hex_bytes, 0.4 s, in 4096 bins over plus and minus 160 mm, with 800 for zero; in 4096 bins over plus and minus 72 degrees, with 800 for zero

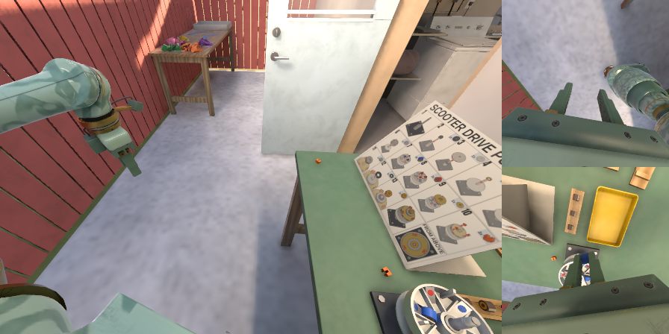R 447 333 28, 2 100 2, 34 1 -94, 14. L -318 340 353, 0 100 1, 76 1 -65, 48. Base. Camera 522, 0 70 72, 100 0 0

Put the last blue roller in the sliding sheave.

5515F986E80280076EFFF800800800800800800910800800800
